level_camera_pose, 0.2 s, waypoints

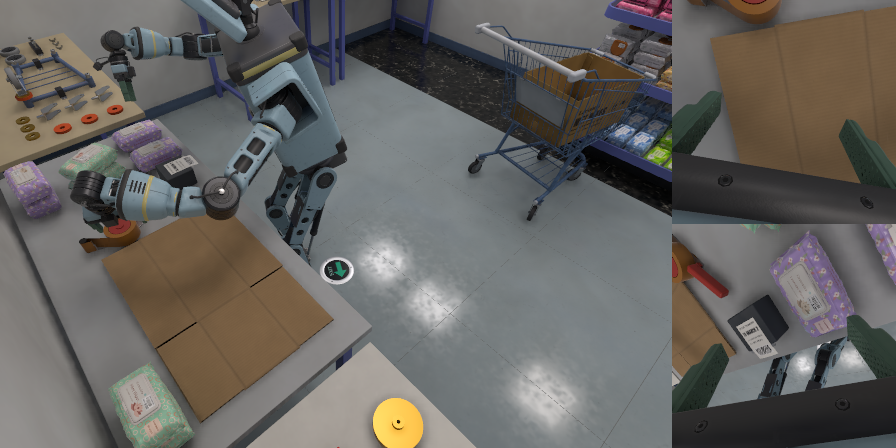R -820 830 1463, 15 88 -45, -27 48 84, 110. L -627 857 809, -11 94 33, 95 0 31, 110. Base. Camera 1098, -1 73 68, 100 1 0
R295708616515588455473548584110 L343714452489594533595500531110 B500500500

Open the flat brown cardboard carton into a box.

R295707616514588455473547584110 B490533527
